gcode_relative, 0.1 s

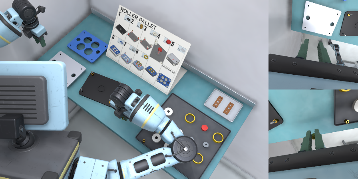R 392 -282 92, 0 0 -100, -44 -90 0, 10. L 622 158 252, 1 0 -100, -45 -90 -1, 27. Base. Camera -94 -442 1231, 48 11 -87, 19 -98 -2

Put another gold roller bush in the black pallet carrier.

T1 G91 G1 X10.5 Y19.9 Z0.2 A0.0 B0.0 C0.0 S0.0
